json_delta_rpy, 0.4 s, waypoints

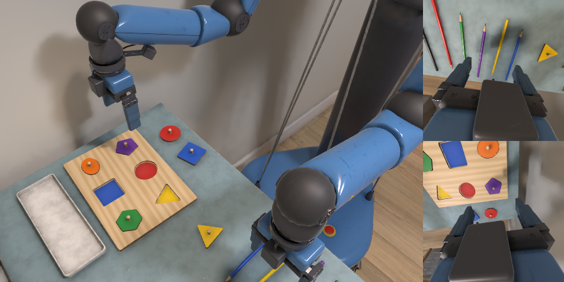R 583 -260 910, 0 0 -100, 0 -100 0, 94. L 559 208 863, 0 0 -100, 0 -100 0, 94. Camera 810 312 1477, -43 -49 -76, -75 66 0

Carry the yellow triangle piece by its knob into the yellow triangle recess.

{"right": {"position": {"x": 0.0, "y": 0.3, "z": -24.1}}, "left": {"position": {"x": 0.3, "y": -0.1, "z": -24.3}}}
